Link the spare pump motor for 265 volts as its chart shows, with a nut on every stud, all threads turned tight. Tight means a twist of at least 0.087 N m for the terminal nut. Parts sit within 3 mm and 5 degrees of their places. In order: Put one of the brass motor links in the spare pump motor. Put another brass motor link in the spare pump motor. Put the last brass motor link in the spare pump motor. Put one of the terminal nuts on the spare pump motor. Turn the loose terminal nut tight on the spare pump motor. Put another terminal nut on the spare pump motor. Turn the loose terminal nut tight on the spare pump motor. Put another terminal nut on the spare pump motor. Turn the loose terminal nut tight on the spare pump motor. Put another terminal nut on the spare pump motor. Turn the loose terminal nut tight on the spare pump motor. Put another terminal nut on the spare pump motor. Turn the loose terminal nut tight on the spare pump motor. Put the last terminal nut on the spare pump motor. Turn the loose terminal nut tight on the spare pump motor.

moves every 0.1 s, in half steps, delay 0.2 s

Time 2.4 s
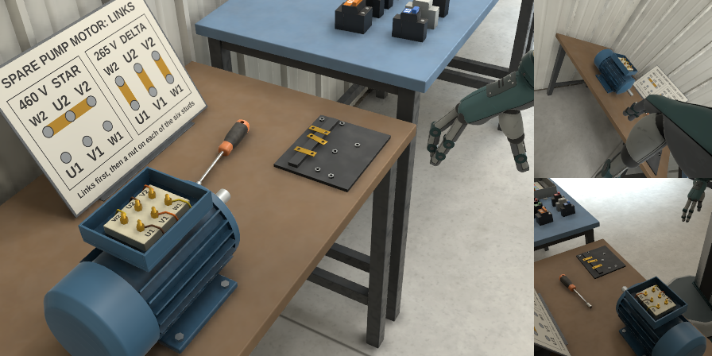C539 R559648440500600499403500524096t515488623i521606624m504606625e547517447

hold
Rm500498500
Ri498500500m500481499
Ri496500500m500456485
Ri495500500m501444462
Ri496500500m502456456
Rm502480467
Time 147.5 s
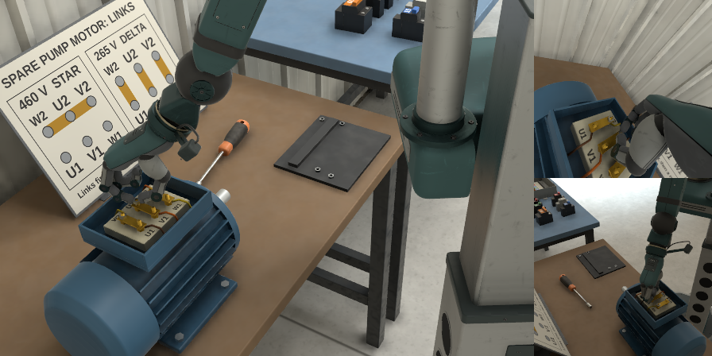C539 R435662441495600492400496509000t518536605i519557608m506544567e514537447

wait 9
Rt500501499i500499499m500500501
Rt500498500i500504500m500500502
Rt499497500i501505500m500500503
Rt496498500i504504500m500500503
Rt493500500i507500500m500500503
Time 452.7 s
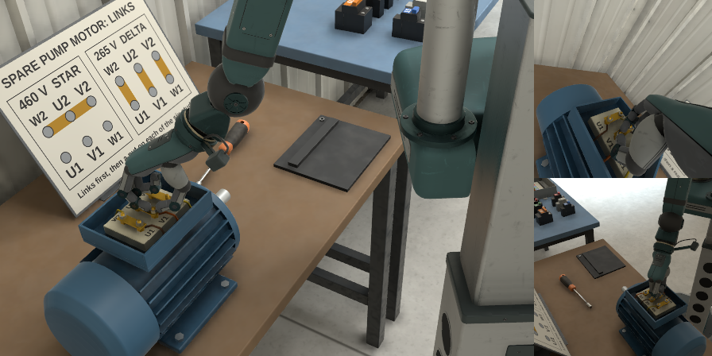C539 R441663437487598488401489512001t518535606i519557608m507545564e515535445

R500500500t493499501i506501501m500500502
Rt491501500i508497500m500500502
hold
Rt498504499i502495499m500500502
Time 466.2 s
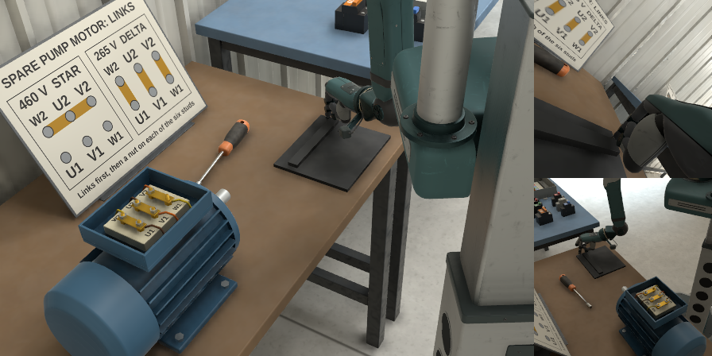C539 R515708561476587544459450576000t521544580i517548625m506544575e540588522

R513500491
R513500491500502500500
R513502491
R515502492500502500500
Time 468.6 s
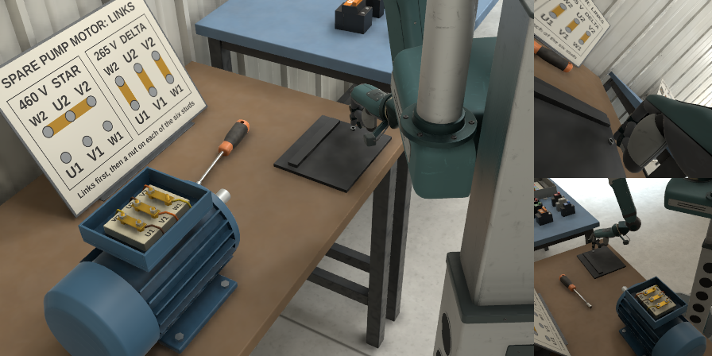C539 R528705549481590540461455581000t521544580i517548624m506544575e544586524

R502492505475500488500
R501492507475500488500
R501494507475502488500
R501494507474502489500
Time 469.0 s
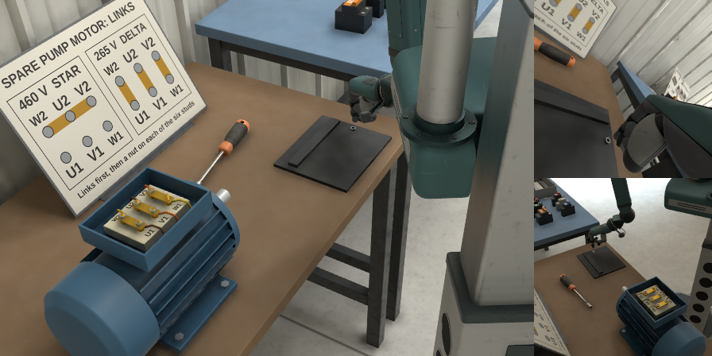C539 R528703550489597523458475587000t521544580i517547624m506544575e545573523

R501494507475502488500
R502494505477500488500
R501496503486500493500
hold
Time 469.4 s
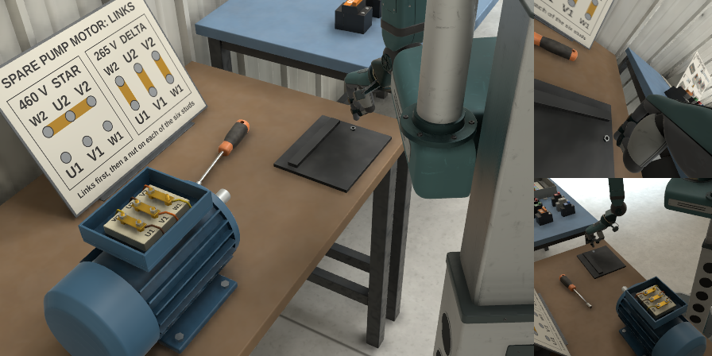C539 R529703550498600504458495591000t521544580i517547624m506544575e547564521

hold
Ri500501500
Rt500500507i499509502
Rt498492529i497527504
Rt496468543i498546502
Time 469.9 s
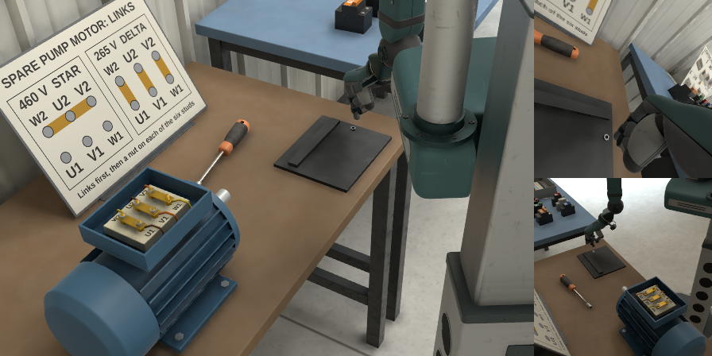C539 R529702550500600500458500591000t521544580i517548624m506544575e547562521

Rt495449536i498545499
Rt496453518
Rt498470501i501517496
Rt499487497
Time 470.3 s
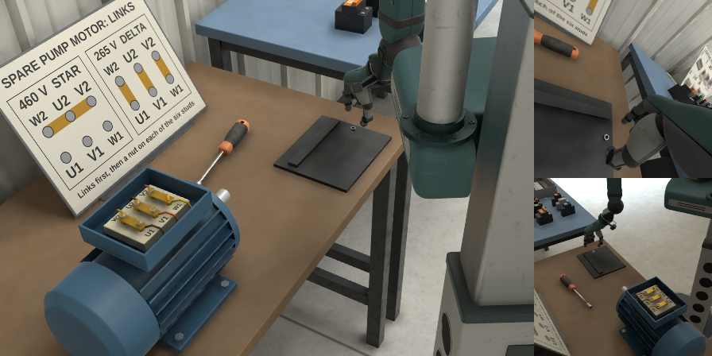C539 R529702550500600500458500591045t517509625i515594627m506544575e547562521

hold
hold
Ri500501500
hold
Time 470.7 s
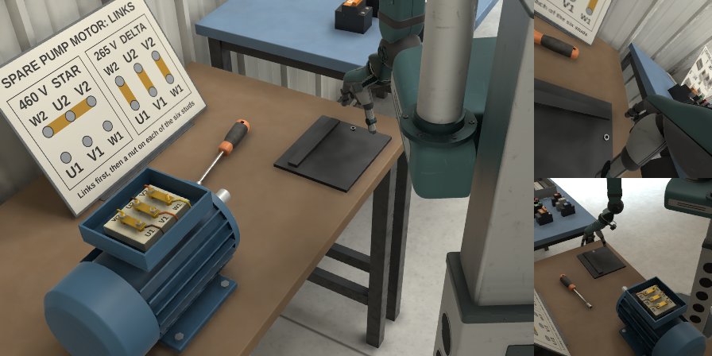C539 R529702550500600500458500591071t515488623i516605624m506544575e547562521

Rt500515501i499484500
Rt500517499i499488502
Rt500516497i500488500
Rt500511491i500489489
Rt501512484i501488485
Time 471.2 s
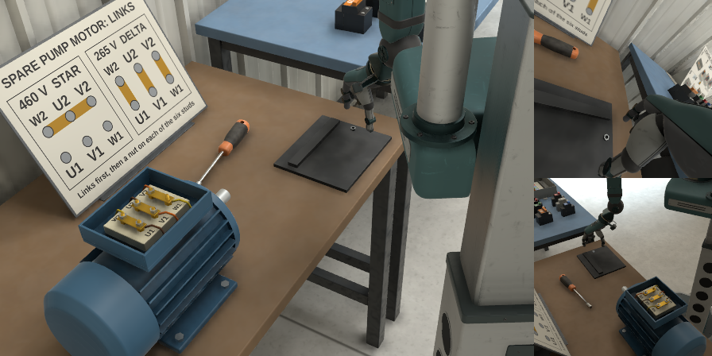C539 R529702550500600500458500591051t515502623i515593625m506544575e547562521

Rt501510486i501489484
Rt501511491i502491491
Rt500510496i501489496
Rt501512499i501490499
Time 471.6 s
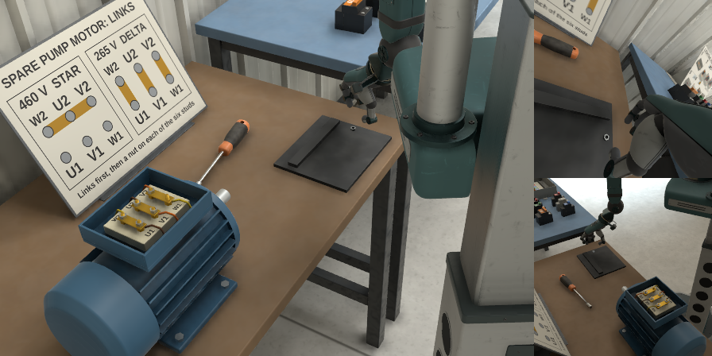C539 R529702550500600500458500591030t516516608i516579610m506544575e547562521

Rt500505499i500499499
Rt500504498i501495497m500500498
Rt501502500i501495500m501500500
Rt500498499i501493499m500500499
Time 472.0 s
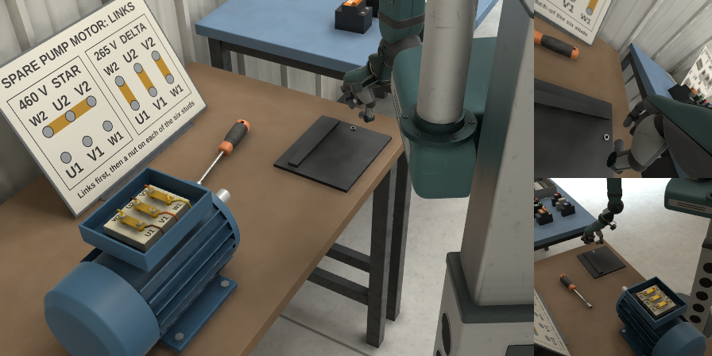C539 R529702550500600500458500591016t517526606i517570607m506544575e547562521

Rt501507498i502488497m500500497
Rt500501500i500500501m500500501
Rt501507499i501495499m500500499
Rt500499502i499505503m500500502
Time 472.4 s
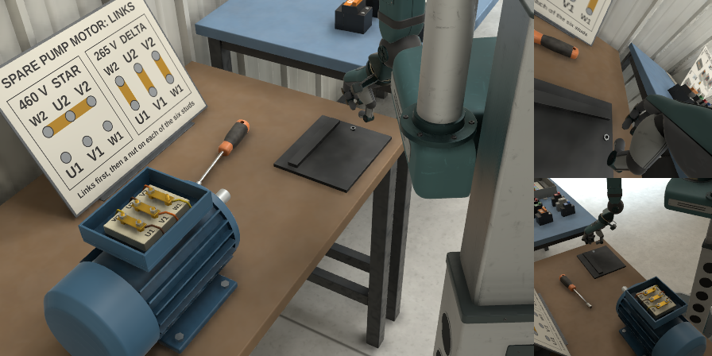C539 R529702550500600500458500591008t517529605i519560605m506544572e547562521

Rm500500501
R502506501
R502518501
R501520498
R501512498
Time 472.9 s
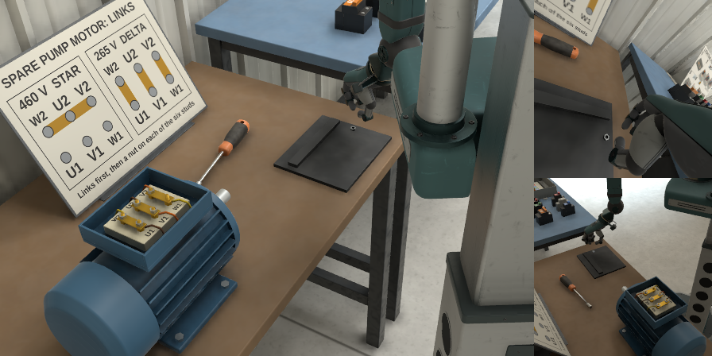C539 R529703550500600500458500591009t517530606i518564608m506544574e547562521

R500502500
hold
hold
hold
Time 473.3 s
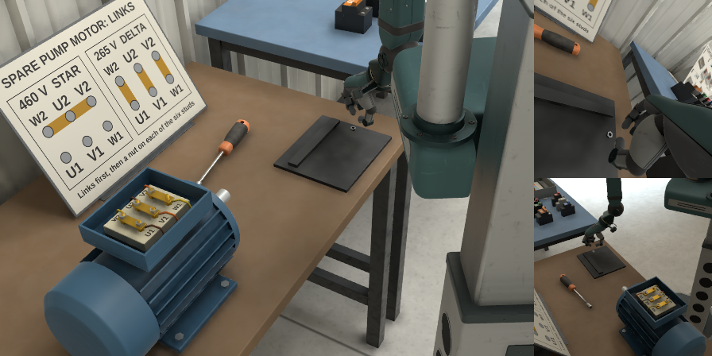C539 R529705550500600500458500591009t517530607i518564608m506544574e547565522

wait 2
R493512501498498499500
R487526500498496499500
R487528498500496500500
R494520499
R498514499
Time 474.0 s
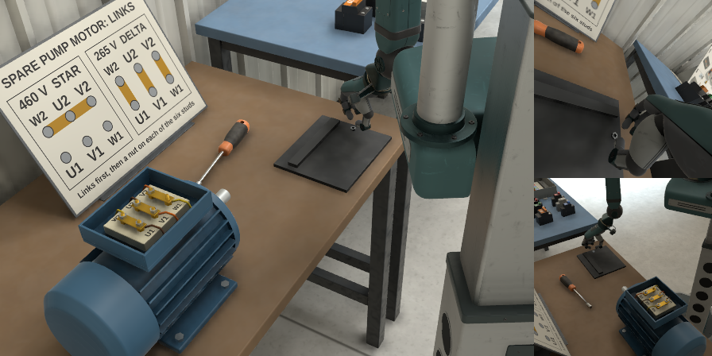C539 R527709550500600499456501590009t517530607i518564608m506544574e546567522

R500508500
R500504500
hold
hold
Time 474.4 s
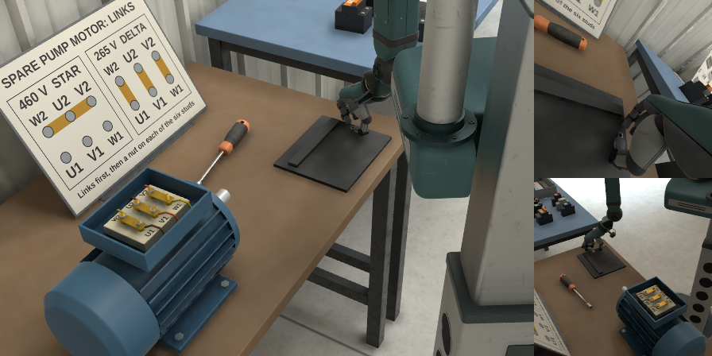C539 R527712550500600500456500590009t517530607i518564608m506544574e545571522

Rt500505500i500495500
hold
Ri500495500
Ri501495500
Rt500501500i501495500
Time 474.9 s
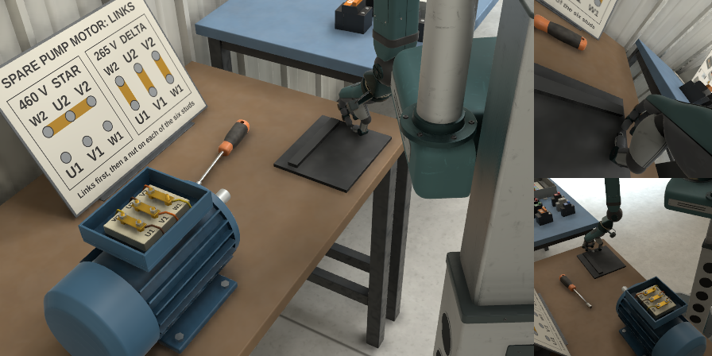C539 R527712550500600500456500590004t517534607i518561608m506544574e545571522

Rt500501500i501495500
Rt500502500i500495500
Rt500498499i500499499
Rt500501498i500498498m500500499
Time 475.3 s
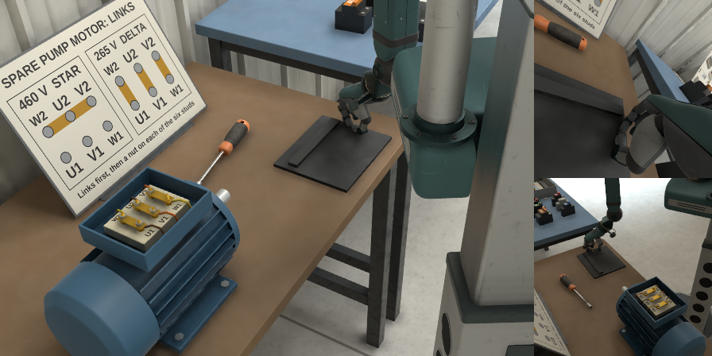C539 R527712550500600500456500590000t517535607i519556608m506544574e545571522

Rt501503497i501497497m500500497
hold
R500500500t501503499m500500497
Ri500496499m500500497
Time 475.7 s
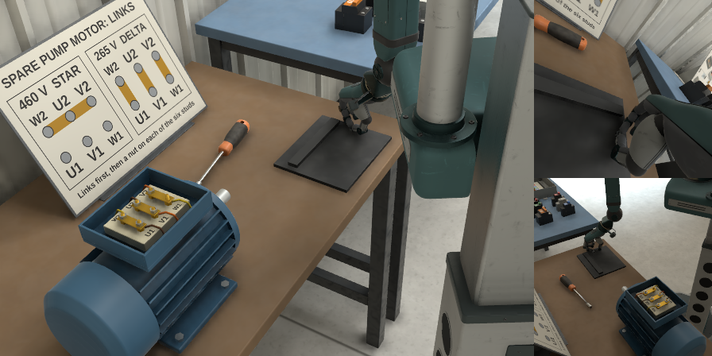C539 R527712550500600500456500590000t517535606i519555607m506544572e545571522

Rt500503499m500500497
Rm500500497
hold
R500492500m500500497
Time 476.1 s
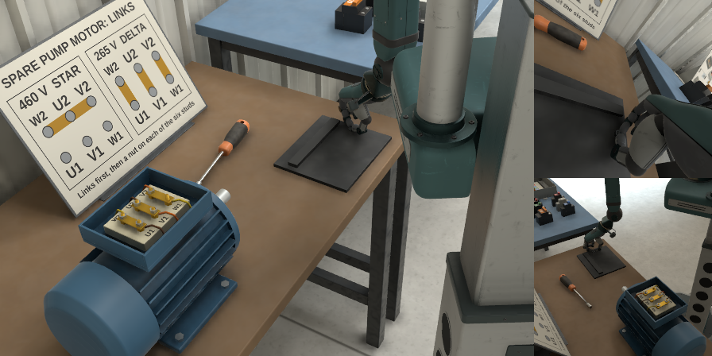C539 R527712550500600500456500590000t518535606i519554608m506544569e545571522

R499482497
R496464494500498500500
R490448488500496500500
R475438470500490500500
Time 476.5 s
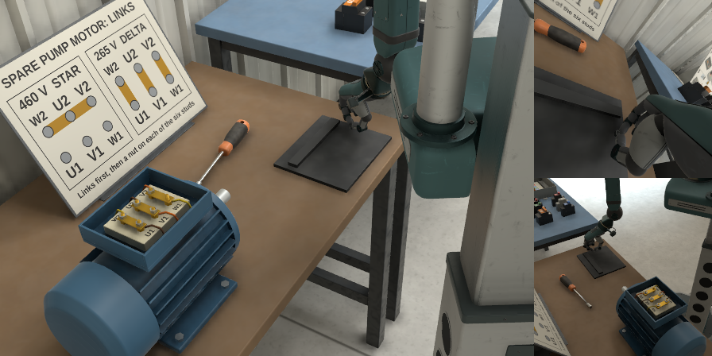C539 R527709550500600500456500590000t518535606i519554608m507544566e545569522

R460434451500486500500
R451436438500482500500i501496498m500501499
R447438431500480500500
R445438430500478500500
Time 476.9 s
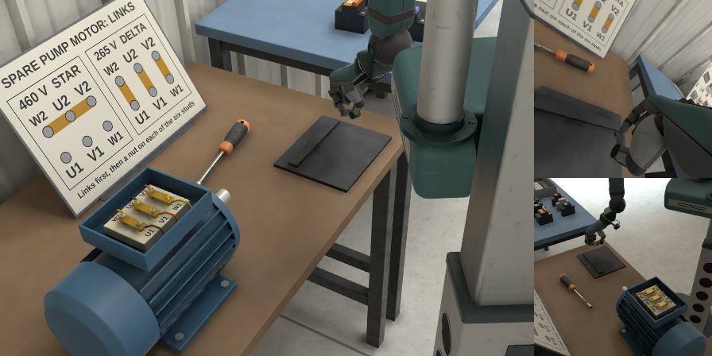C539 R520695542500600500449500586000t518535606i519554608m507544565e542556516

R444438432498478499500
R443438430498478499500
R443438430500478500500
R442440429500476500500
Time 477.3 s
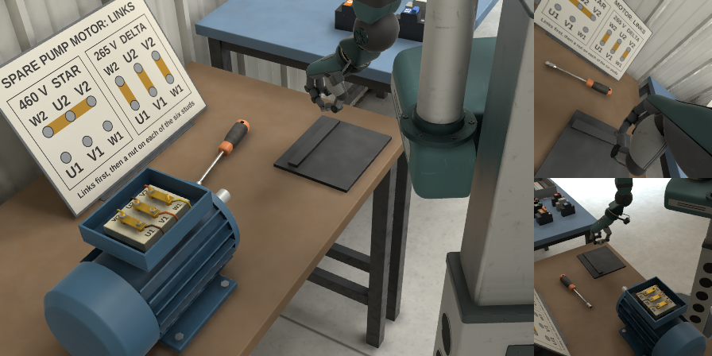C539 R509682527501600500435500576000t518535606i519554608m507545565e536543503

R443440427501472498500
R442442424502470496500
R440446423504468497500
R438450422504466497500
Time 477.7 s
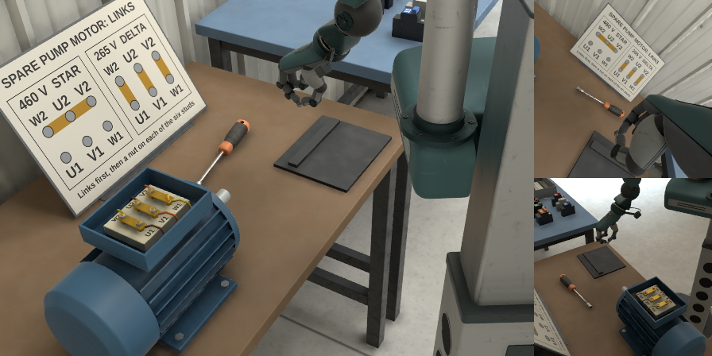C539 R497668512502600501421500562000t518535606i519554608m507545565e535530488

R437454420504466497500
R436458417504466497500
R434462416504466500500
R434468413504466500500
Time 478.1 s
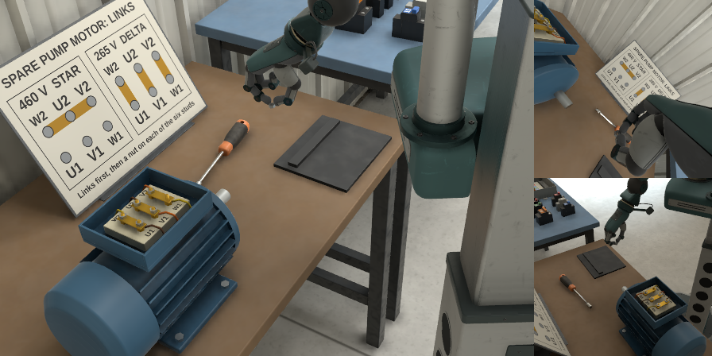C539 R484658496503600505408501540000t518535606i519554608m507545565e536522473

R434476412504466500500
R433484411504468500500
R434490409504468500500
R434496409504470500500
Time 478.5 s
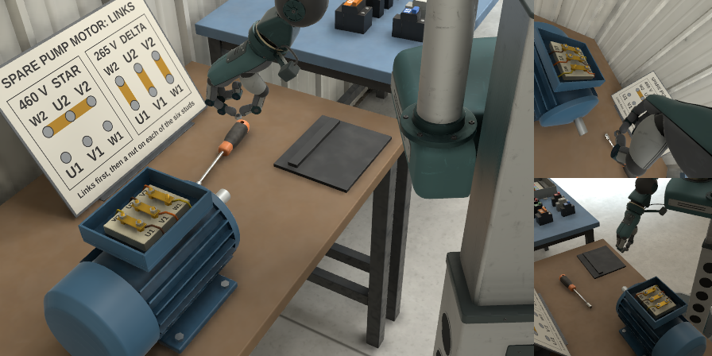C539 R470651479502599510401500515000t518535606i519554608m507545565e535519463

R434500409504470500500
R434502409504470500500
R436504413504472502500
R447516427504478502500
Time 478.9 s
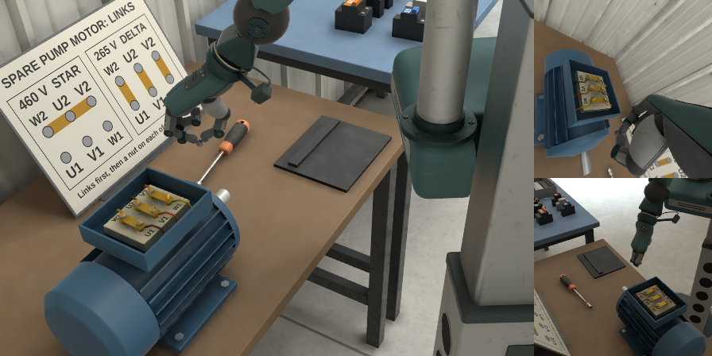C539 R456650460500599515400501492000t518535606i519554608m507545565e530521454

R460528445502486501500
R478532467499492502500
R492530485
R500518496
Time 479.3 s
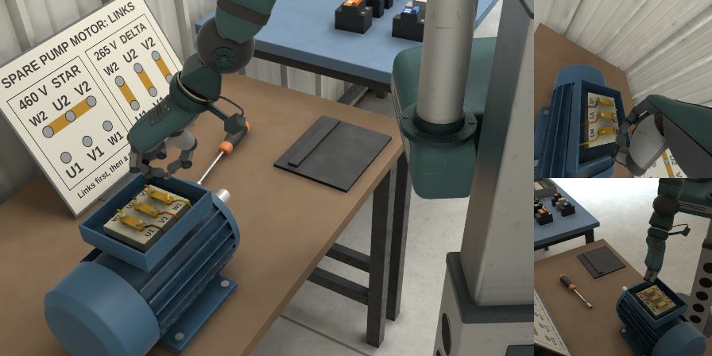C539 R445655447497598517402501478000t518535606i519554608m507545565e523527448

hold
hold
R501500498494508499500
R501502498487518498500
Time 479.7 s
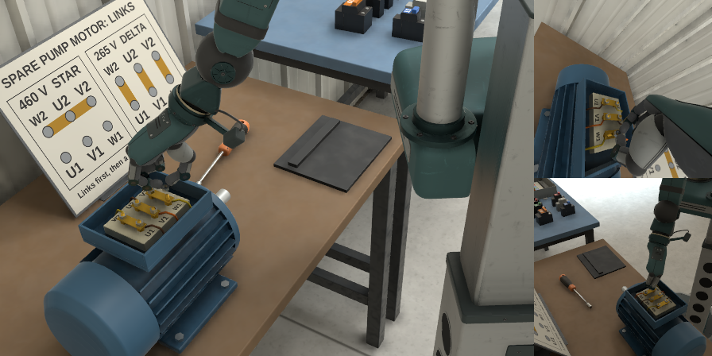C539 R445658446497599517403500477000t518535606i519554608m507545565e520530447

R502502501485522499500
R502502501485520499500
R501504498491512500500
R500506500
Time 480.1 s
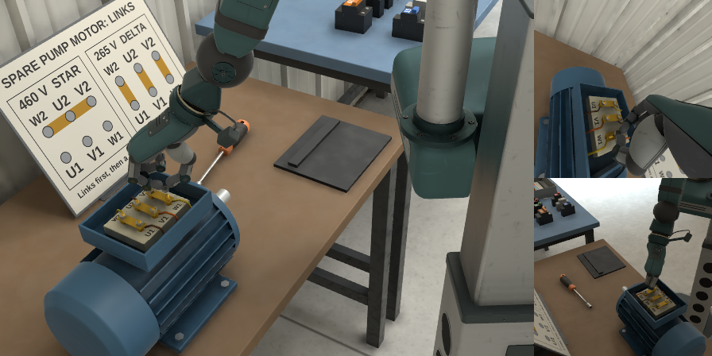C539 R445658445499600508401500490000t518535606i519554608m507545565e520530448

R500506500
R502506501
R502506501
R500506500
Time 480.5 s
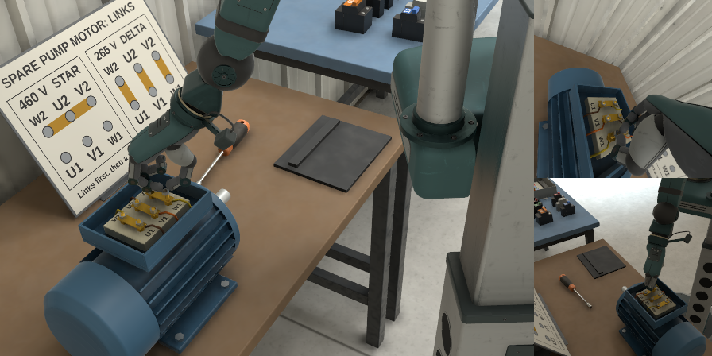C539 R445659445499600505400499493000t518535606i519554608m507545565e519531448

R500506500
R500506500
hold
hold
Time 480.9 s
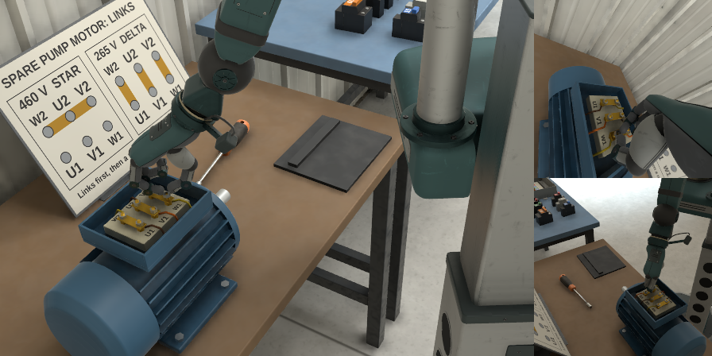C539 R445661445499600506400500493000t517534606i519554608m507545565e518532448

R500500500494510499500
R502502501487518498500
R501502503485520499500
R501502503487520500500t500503499i500497498
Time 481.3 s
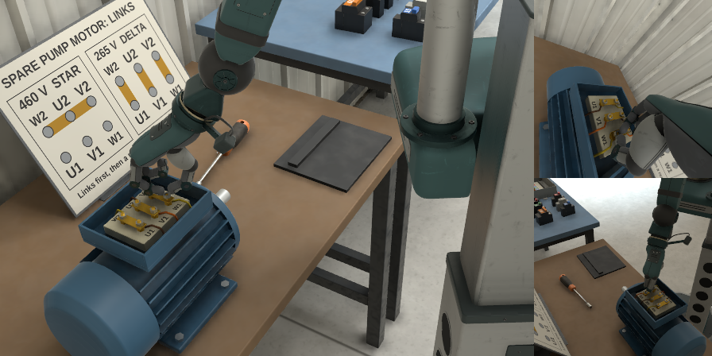C539 R445661445500600502400500498000t517534607i519554608m507545565e518532448

R502502501491512500500t500501499i500499499
Rt500499500i500501500
Rt501496500i500503500
Rt501494500i500505500
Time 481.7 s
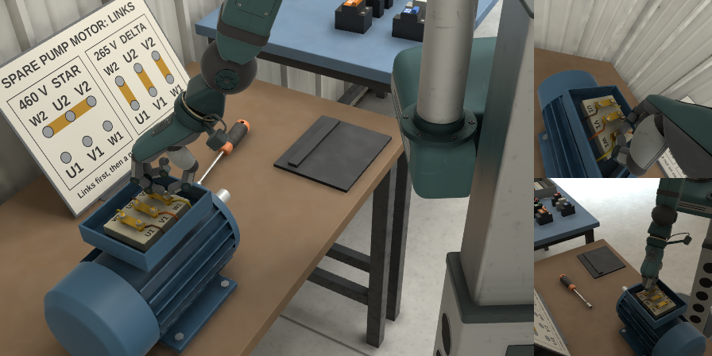C539 R445661445500600494400500509000t517534606i519554608m507545565e518532448

Rt501497500i499509500m500499504
Rt501500500i499506500m500500506
Rt500502500m500500506
R500500500499500502500m500500506
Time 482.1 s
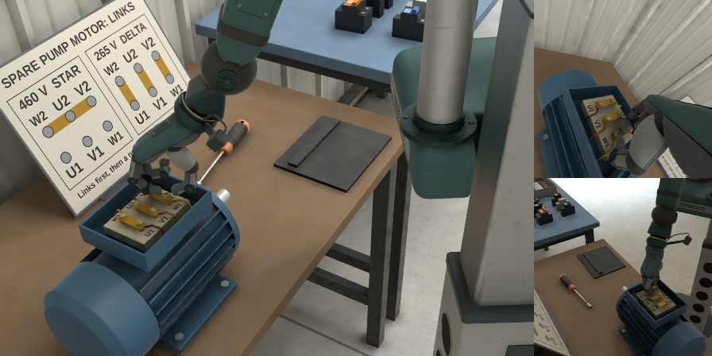C539 R445662445500600494400500509008t517530606i518561608m507544566e518532448

R502502496499500511500
R504502491499500520500m500500502
R505502494499500515500m500500501
R504502497
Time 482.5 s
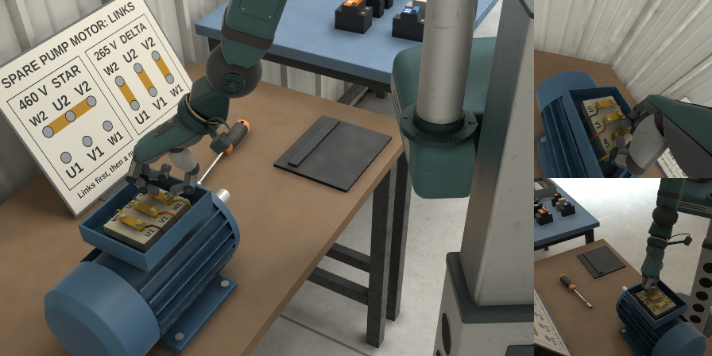C539 R445662444494600494401495509007t517531606i518562608m507544573e518533448

hold
hold
Rt500505500i500495500
hold
Ri501495500
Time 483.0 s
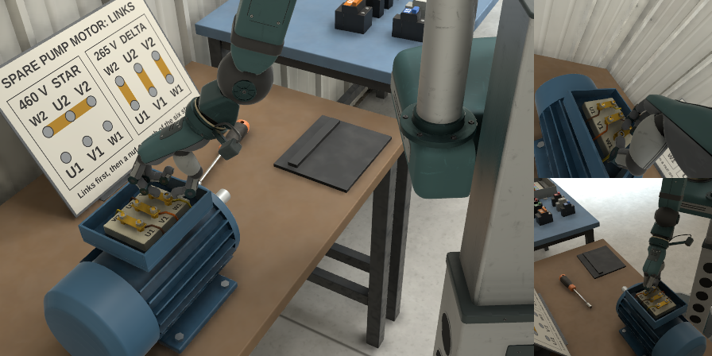C539 R446662444490599494401490509007t517532606i518562608m507544574e517533448

Rt500501500i501495500
Rt500497500i501495500
Rt500498499i500499499
Rt500501498i500498498m500500499
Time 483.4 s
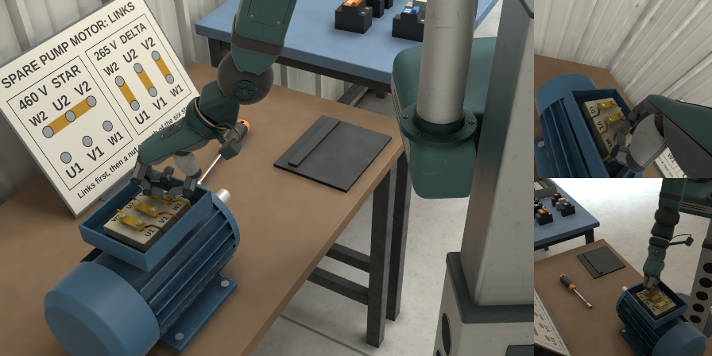C539 R446662444490599494401490509000t517535607i519557608m507544574e517533448

Ri500498497m500500497
Rt501503499i501496498
Rm500500497
Rm500500497
Rm500500497
Rm500500497
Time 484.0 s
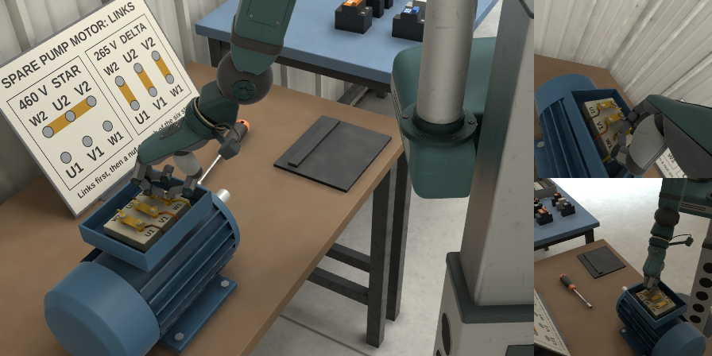C539 R446662444490599494401490509000t518535605i519556608m507544571e517533448

Rm500500497
Rm500500497
hold
hold
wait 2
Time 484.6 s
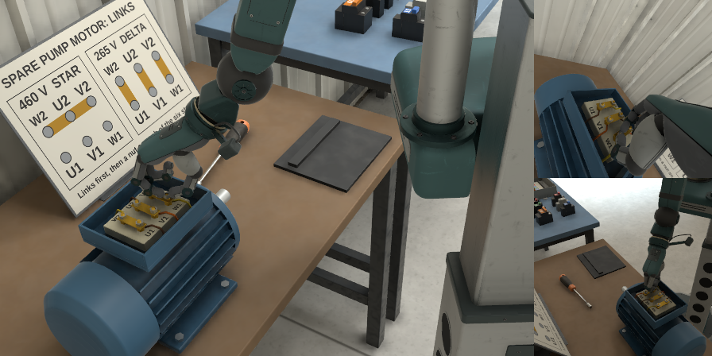C539 R446662444490599494401490509000t518535606i519556608m507544565e517533448

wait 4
Ri500499499m500500501
Rt500498500i500504500m500500502
Rt499498500i501505500m500500503
Rt496498500i504503500m500500503
Rt493500500i507500500m500500503
Rt491501500i508497500
Rt494502500i505496500m500500502
Rt498503500i501495500
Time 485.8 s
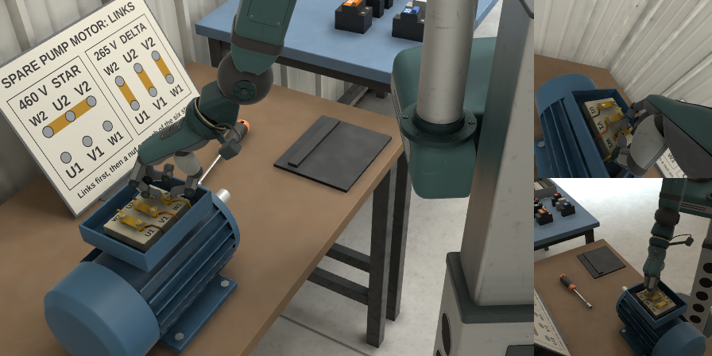C539 R446662444490599494401490509004t514533605i523560608m507544569e517533448

Rt502506499i497494499
Rt505507499i496493498m500500501
Rt505505499
Rt505504499i497496498m500500501
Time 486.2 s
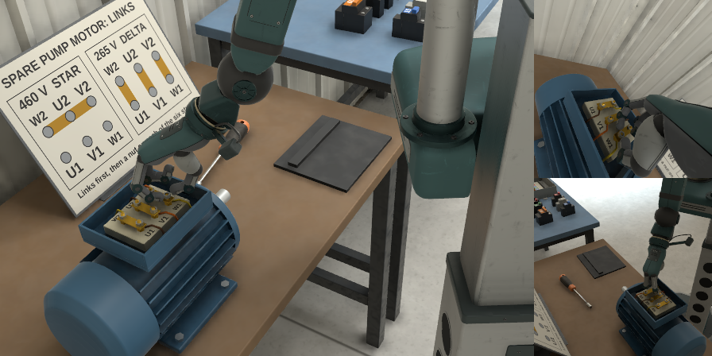C539 R446662444490599494401490509000t509537605i527554608m507544570e517533448

hold
Rt505503498i496497498
Rt506503497i496497497
Rt506504497i496497497m500500501
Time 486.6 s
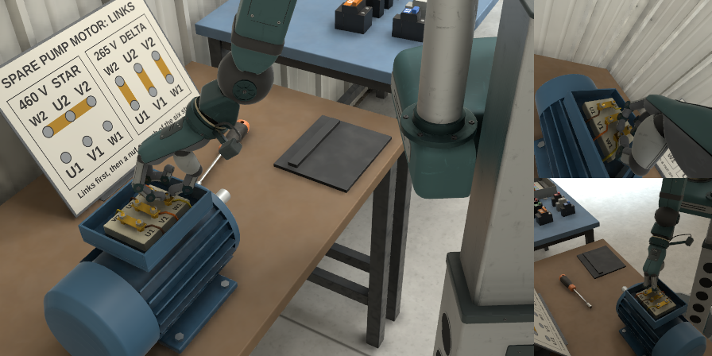C539 R446662444490599494401490509000t512537607i525554608m507544571e517533448

Rt505504497i496496497
Rt505505497
Ri499496498
Rt502499499i500501499
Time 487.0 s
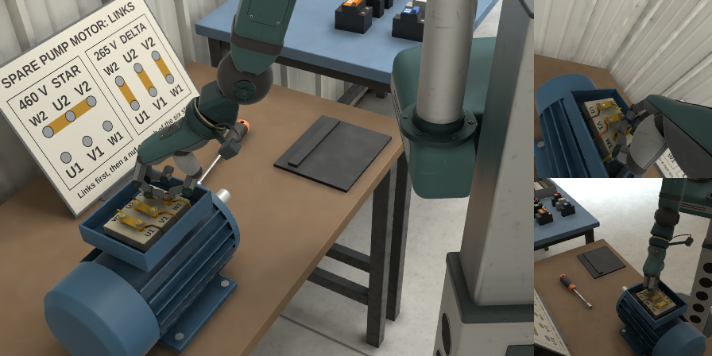C539 R446662444490599494401490509000t517536606i520556608m507544572e517533448

Rt502498499i500504500
Ri499505500
Rt498498500i502504500
Rt493499500i506501500
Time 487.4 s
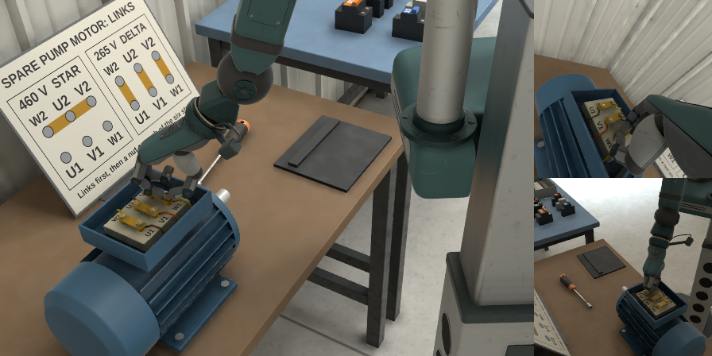C539 R446662444490599494401490509001t520535605i519557608m507544572e517533448

Rt489501500i509497500
Rt490502500i508496500
Rt494503500i503495499
Rt500505500i499494499
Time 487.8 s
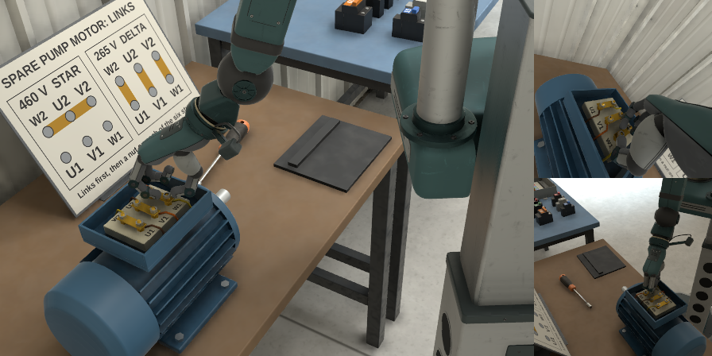C539 R446662444490599494401490509004t514533605i524560608m507544572e517533448

Rt504507499i496493498
Rt505505499
Rt505503499i497497499
hold
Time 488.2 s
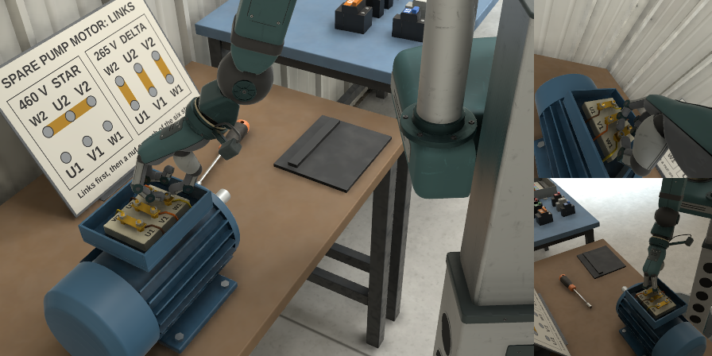C539 R446662444490599494401490509000t510538605i526553607m507544572e517533448

Rt505503498i496497498
Rt506503498
Rt506503497i496497497
Rt506504497
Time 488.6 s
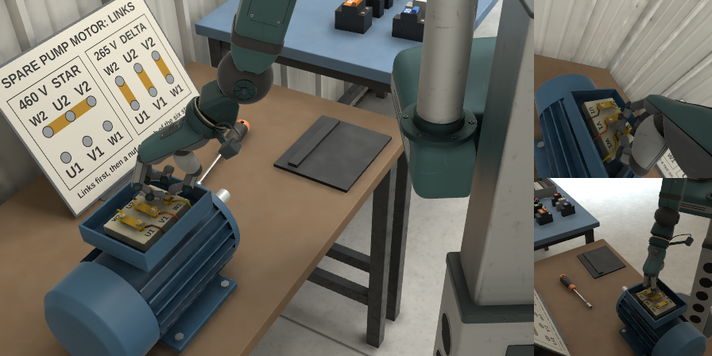C539 R446662444490599494401490509000t512537606i524554608m507544572e517533448

Rt505504497i497496497
Rt505504498i499496498
Rt503499500i499500500
Rt503499500i500503500
